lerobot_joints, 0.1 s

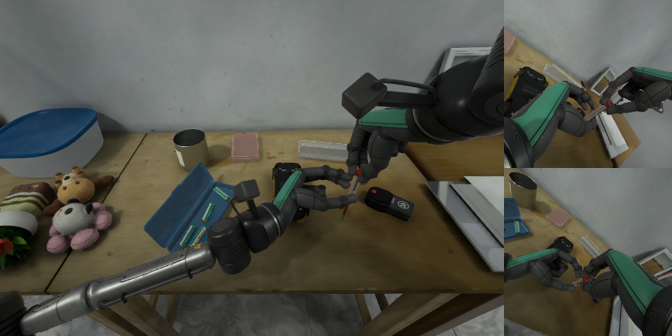R joints 82 53 -48 131 59 -98 56, 496 -142 169, 0 0 -100, 99 11 0, 3, tips 15 38 124, 24 57 126, 6 55 125, -10 43 56, -22 41 52. L joints 53 33 -65 117 -16 -21 150, 501 -130 124, 3 -100 -1, -100 -3 -1, 24, tips 15 -27 124, 24 -67 126, 6 -66 125, -10 -40 66, -22 -39 60. Torso joints 121. Base. Head 5 25. Camera 223 7 417, 74 7 -67, 8 -100 -2
{"right_j1.pos": 82.5, "right_j2.pos": 52.6, "right_j3.pos": -47.6, "right_j4.pos": 130.5, "right_j5.pos": 58.8, "right_j6.pos": -98.3, "right_j7.pos": 56.3, "right_grip.pos": 4, "right_thumb_x.pos": 15.3, "right_thumb_y.pos": 37.6, "right_thumb_z.pos": 124.4, "right_index_x.pos": 24.2, "right_index_y.pos": 56.9, "right_index_z.pos": 125.9, "right_middle_x.pos": 6.4, "right_middle_y.pos": 55.2, "right_middle_z.pos": 125.1, "right_ring_x.pos": -10.4, "right_ring_y.pos": 43.0, "right_ring_z.pos": 56.1, "right_little_x.pos": -21.9, "right_little_y.pos": 41.4, "right_little_z.pos": 51.5, "left_j1.pos": 52.7, "left_j2.pos": 33.4, "left_j3.pos": -64.9, "left_j4.pos": 117.0, "left_j5.pos": -16.4, "left_j6.pos": -20.8, "left_j7.pos": 150.5, "left_grip.pos": 25, "left_thumb_x.pos": 15.2, "left_thumb_y.pos": -27.1, "left_thumb_z.pos": 124.1, "left_index_x.pos": 24.2, "left_index_y.pos": -66.7, "left_index_z.pos": 126.0, "left_middle_x.pos": 6.0, "left_middle_y.pos": -66.3, "left_middle_z.pos": 125.4, "left_ring_x.pos": -9.8, "left_ring_y.pos": -39.9, "left_ring_z.pos": 66.0, "left_little_x.pos": -21.8, "left_little_y.pos": -38.9, "left_little_z.pos": 59.7, "t1.pos": 120.8, "forward.pos": 0.0, "left.pos": 0.0, "turn_left.pos": 0.0, "pan.pos": 4.6, "tilt.pos": 24.6}

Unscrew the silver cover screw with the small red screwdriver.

{"right_j1.pos": 82.6, "right_j2.pos": 52.5, "right_j3.pos": -47.6, "right_j4.pos": 130.5, "right_j5.pos": 58.7, "right_j6.pos": -98.4, "right_j7.pos": 56.3, "right_grip.pos": 0, "right_thumb_x.pos": 16.3, "right_thumb_y.pos": 45.8, "right_thumb_z.pos": 122.1, "right_index_x.pos": 23.1, "right_index_y.pos": 52.5, "right_index_z.pos": 124.1, "right_middle_x.pos": 6.0, "right_middle_y.pos": 52.3, "right_middle_z.pos": 123.6, "right_ring_x.pos": -10.6, "right_ring_y.pos": 43.3, "right_ring_z.pos": 56.0, "right_little_x.pos": -21.5, "right_little_y.pos": 41.3, "right_little_z.pos": 51.4, "left_j1.pos": 51.8, "left_j2.pos": 36.7, "left_j3.pos": -63.5, "left_j4.pos": 118.6, "left_j5.pos": -15.0, "left_j6.pos": -18.9, "left_j7.pos": 149.9, "left_grip.pos": 26, "left_thumb_x.pos": 15.2, "left_thumb_y.pos": -27.2, "left_thumb_z.pos": 124.1, "left_index_x.pos": 24.2, "left_index_y.pos": -66.8, "left_index_z.pos": 126.0, "left_middle_x.pos": 6.0, "left_middle_y.pos": -66.3, "left_middle_z.pos": 125.3, "left_ring_x.pos": -9.8, "left_ring_y.pos": -39.9, "left_ring_z.pos": 66.0, "left_little_x.pos": -21.6, "left_little_y.pos": -38.8, "left_little_z.pos": 59.7, "t1.pos": 120.7, "forward.pos": 0.0, "left.pos": 0.1, "turn_left.pos": 0.0, "pan.pos": 4.5, "tilt.pos": 24.6}
